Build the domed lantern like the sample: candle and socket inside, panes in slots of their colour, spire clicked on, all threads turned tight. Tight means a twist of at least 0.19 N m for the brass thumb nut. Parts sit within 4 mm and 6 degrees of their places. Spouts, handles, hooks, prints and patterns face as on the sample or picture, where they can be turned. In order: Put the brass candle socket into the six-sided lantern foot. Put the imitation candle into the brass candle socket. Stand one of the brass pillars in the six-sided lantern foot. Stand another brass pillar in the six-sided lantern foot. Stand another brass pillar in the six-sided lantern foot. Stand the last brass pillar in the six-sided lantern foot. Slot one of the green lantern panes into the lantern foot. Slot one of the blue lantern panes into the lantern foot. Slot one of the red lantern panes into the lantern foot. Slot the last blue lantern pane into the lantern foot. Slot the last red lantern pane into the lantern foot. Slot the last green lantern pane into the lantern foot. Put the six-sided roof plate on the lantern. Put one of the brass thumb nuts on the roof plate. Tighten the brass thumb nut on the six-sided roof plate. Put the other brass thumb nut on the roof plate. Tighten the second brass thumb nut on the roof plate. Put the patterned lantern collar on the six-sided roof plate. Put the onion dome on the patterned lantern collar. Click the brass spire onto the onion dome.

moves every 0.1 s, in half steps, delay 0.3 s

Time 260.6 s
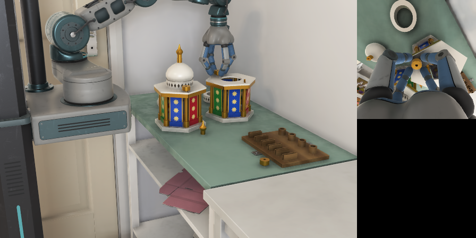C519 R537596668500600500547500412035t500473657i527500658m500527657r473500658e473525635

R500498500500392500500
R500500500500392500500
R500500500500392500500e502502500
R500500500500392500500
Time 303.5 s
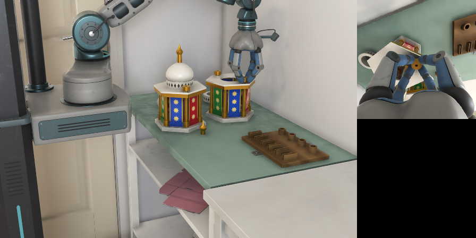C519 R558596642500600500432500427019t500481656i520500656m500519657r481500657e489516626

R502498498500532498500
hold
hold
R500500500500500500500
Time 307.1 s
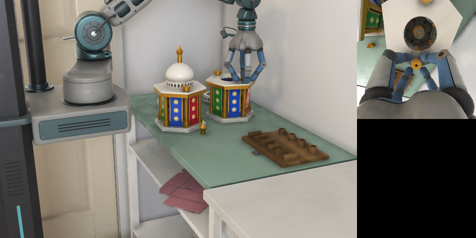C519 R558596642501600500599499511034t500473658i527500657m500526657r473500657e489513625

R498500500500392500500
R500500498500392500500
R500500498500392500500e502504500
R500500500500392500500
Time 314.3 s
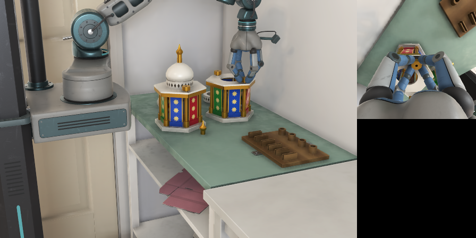C519 R558596642500600500407500462019t500482656i519500657m500520657r480500657e489515626

Rt500496500i504500500m500504500r496500500
Rt500496500i504500500m500504500r496500500
Ri503500500r498500500
Rt500497500i503500500r498500500
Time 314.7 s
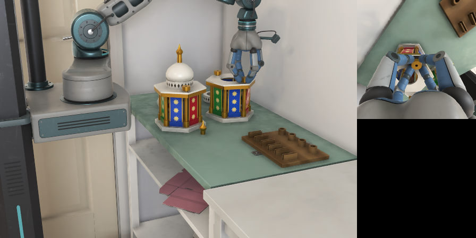C519 R558596642500600500407500462025t500479657i522500657m500523657r478500657e489515626

hold
R498500500500482500500r498500500
R500500500500460500500t500499500i501500500m500501500
R500500500500432500500t500499501
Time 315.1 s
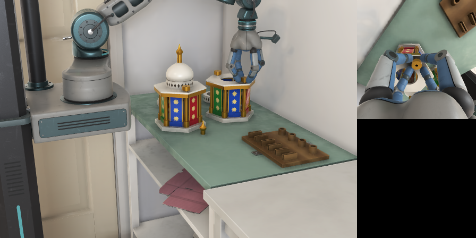C519 R558596642500600500407500462032t500475657i525500657m500526657r475500657e489515626

R500500498500408500500
R500500498500396500500e502504500
R500500500500392500500
R500500500500392500500
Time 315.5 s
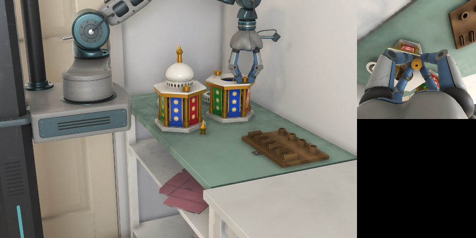C519 R558596642500600500428500431034t500473657i526500657m500527657r473500657e489515626

R500500500500392500500
R500500500500392500500e498500500
R500500500500390500500
R500500500500390500500
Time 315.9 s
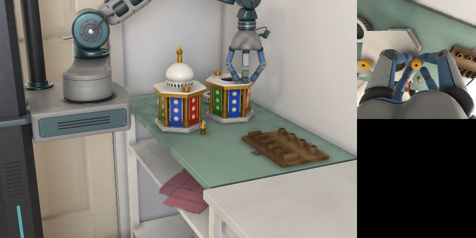C519 R558596642500600500498500400035t500473658i526500657m500527657r473500657e489515626

R500500498500392500500e504502500
R500500500500392500500
R500498500500392500500
R500500500500392500500
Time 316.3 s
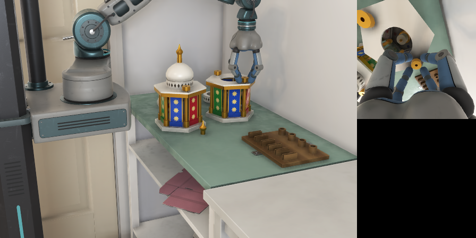C519 R558596642500600500570500429035t500473658i526500657m500527657r473500657e489514626

R502500500500392500500e500502500
R500498500500392500500
R498500500500392500500
R500500500500392500500
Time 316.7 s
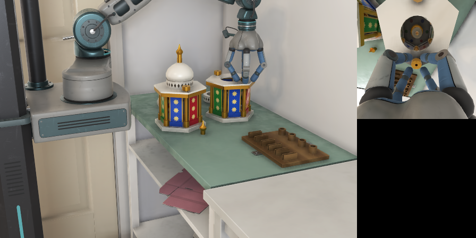C519 R558596642500600500600500500035t500473658i526500657m500527657r473500657e489513626

R500500500498392500500e502502504
R500500500498392500500
R500500500500392500500
R500500498500390500500e502502500
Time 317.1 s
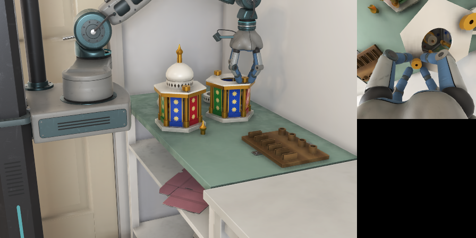C519 R558596642500600500570499572035t500473658i526500657m500527657r473500657e490513625

R500500500500390500500
R498498500500392500500
R500498500500392500500
R500500500500392500500e498500500
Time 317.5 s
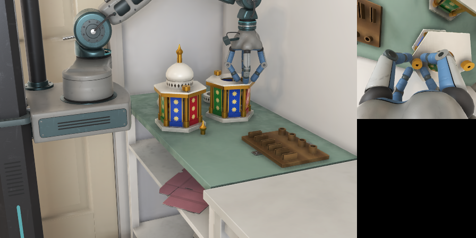C519 R558596642500600500497500600035t500473658i526500657m500527657r473500657e490513626

R500500500500394500500
R500500500500410500500
R500500500500432500500
R500500500500444500500
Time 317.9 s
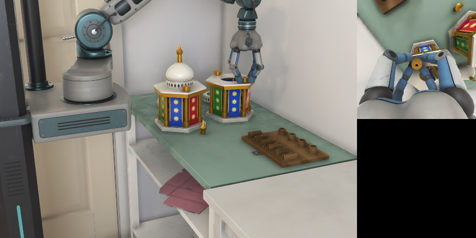C519 R558596642500600500427500568035t500473658i526500657m500527657r473500657e490512625

R500498500500448500500e498502500
R500500498500448500500
R500500498500448500500
R500498500500464500500
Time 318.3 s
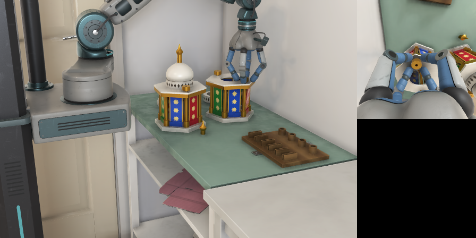C519 R558596642500600500403500523035t500473658i526500657m500527657r473500657e490512626

R500500500
hold
hold
Rt500504500i497500500m500497500r503500500
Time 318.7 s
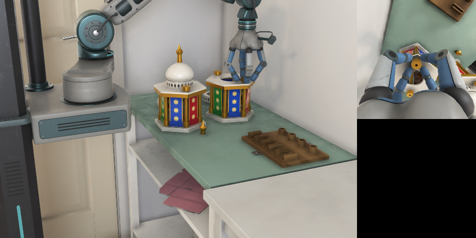C519 R558596642500600500400500493035t500473658i526500657m500527657r473500657e490512625

Rt500505500i496500500m500495500r504500500
Rt500506500r504500500
Rt500506500i496500500m500495500r504500500
Rt500506500i496500500m500495500r504500500
Rt500501499i496500500m500495500r504500500
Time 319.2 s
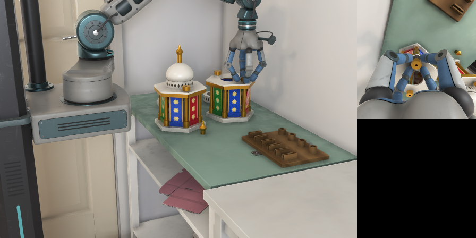C519 R558596642500600500400500493030t500476658i525500657m500525657r475500657e490512625

Rt500500499i496500500m500500499r499500500
Rt500504498i499500499m500497498r502500499
Rt500512496i489500495m500487494r512500494
Rt500516493i482500490m500479490r521500490
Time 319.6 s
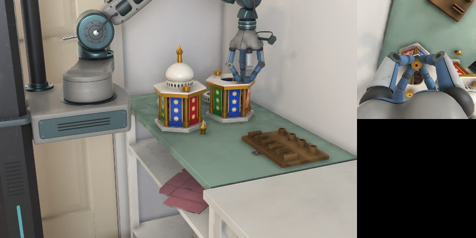C519 R558596642500600500400500494022t500480658i521500657m500521658r478500658e490512625

hold
R500500500500518500500r518500491
R500498500500540500500
R500498500500568500500t500515493i482500490m500479489r519500490e496502500
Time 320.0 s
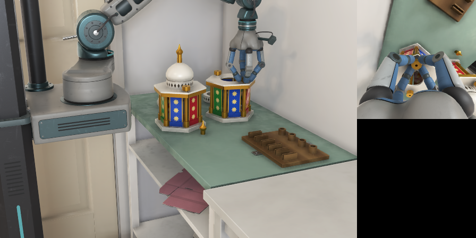C519 R558596642500600500400500494019t500481658i519500657m500520657r480500657e490512625

R500500500500592500500t500516491i479500488m500477487r522500488
R500500500500606500500t500518490i477500486m500474485r524500486
R500498500500608500500t500519490i476500486m500473485r525500486e496506500
R500498500500608500500
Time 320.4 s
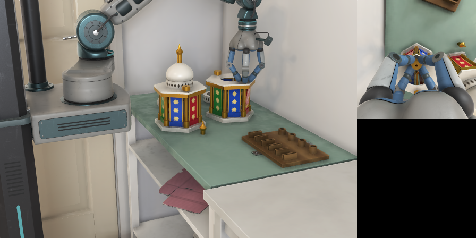C519 R558596642500600500402500521019t500482658i519500657m500520657r480500657e490512625

R500498500498608500500m500473484
R502498500498610500500
R502498500500610500500e500506500
R502498500500608500500
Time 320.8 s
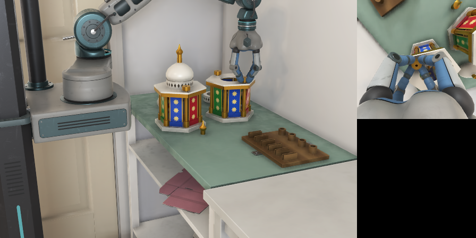C519 R558596642500600500446500584018t500482657i518500656m500520657r480500657e490513625

R502498500500608500500
R502498500500610498500
R502498500500610498500e498502500
R502498500500608500500
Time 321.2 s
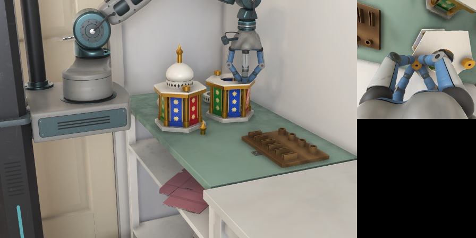C519 R558596642500600500522500597018t500482657i518500656m500520657r481500657e490513626

R502498500500608500500
R502498498500608500500e502506500
R502498498500608500500
R502498498500610498500
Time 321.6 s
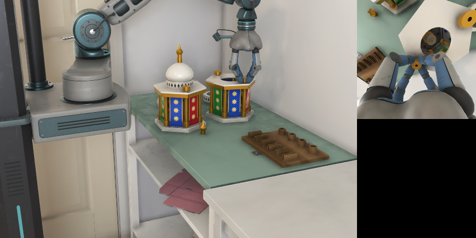C519 R558596642500600500586500552018t500482657i518500656m500519657r481500657e489513626

R502498498500610498500
R502498498500610500500e498504498
R502498498500608500500
R502498498500608500500
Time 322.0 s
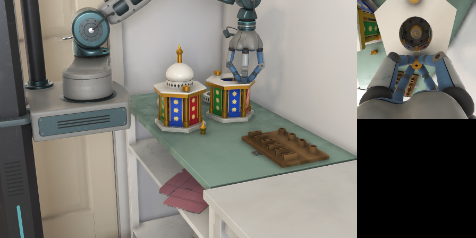C519 R558596642500600500597500475018t500482657i518500656m500519657r481500657e489514626

R500498498500608500500
R500498498500610498500e496504500
R500498498500608498500
R500498498500590500500
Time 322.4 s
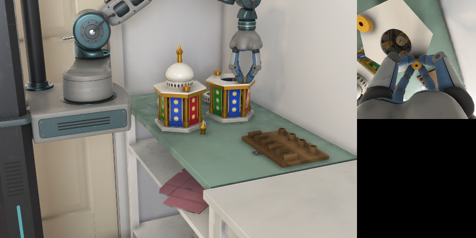C519 R558596642500600500550500413018t500482657i518500656m500519657r480500657e490514626

R500498498500568500500
R500498498500556500500
R500498498500554500500
R500498498500552500500
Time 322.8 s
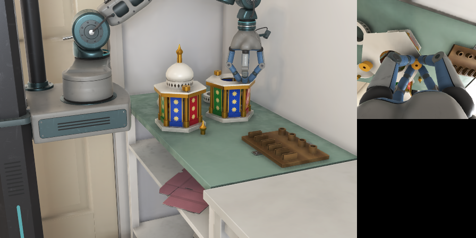C519 R558596642500600500477500403018t500482657i518500656m500519657r480500657e489515626

R498498498500552500500e498508500
R498498498500552500500
R500498498500552500500
R500498498500554500500
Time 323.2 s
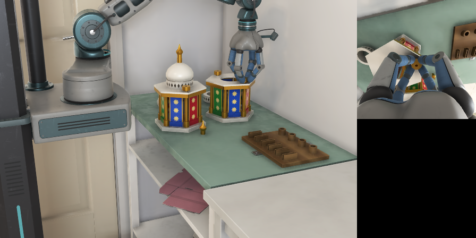C519 R558596642500600500441500419018t500482657i518500656m500519657r480500657e490514626

R498498500500552500500
R498498500500536500500
hold
hold
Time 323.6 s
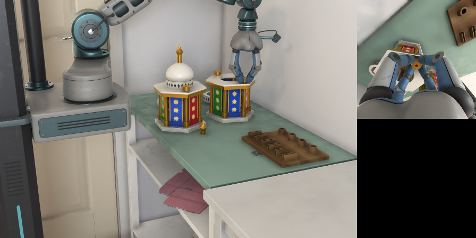C519 R558596642500600500415500448018t500482657i518500656m500520657r480500657e489515626

hold
Rt500516492i479500488m500477487r522500488
Rt500507497i491500496m500490496r509500496
Rt500499500i501500500m500501500r499500500
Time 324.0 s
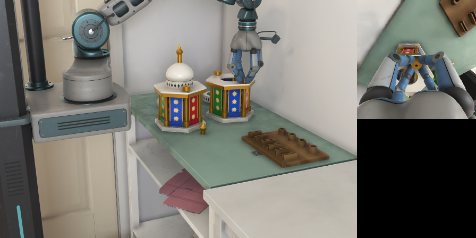C519 R558596642500600500407500462018t500482657i518500656m500519657r480500657e489515626

Rt500497500i503500500m500503500r497500500
Rt500496500i504500500m500505500r496500500
R500500500t500493500i507500500m500507500r493500500
Rt500493499i507500500m500505500r495500500
Rt500496499i504500500r497500500
Rt500499500
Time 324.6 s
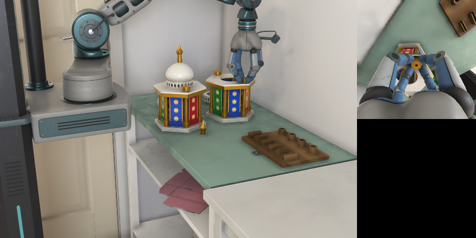C519 R558596642500600500407500462025t500478658i521500657m500522657r478500657e489515626

R500500498500482500500
R500500498500460500500
R500500500500432500500
R500498500500406500500i500500501e500504502
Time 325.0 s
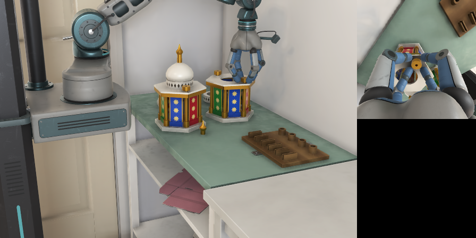C519 R558596642500600500407500462036t500473657i527500657m500527657r473500657e489515626

R500498500500394500500
R500500500500392498500
R500502500500408500500
R500500500500432500500
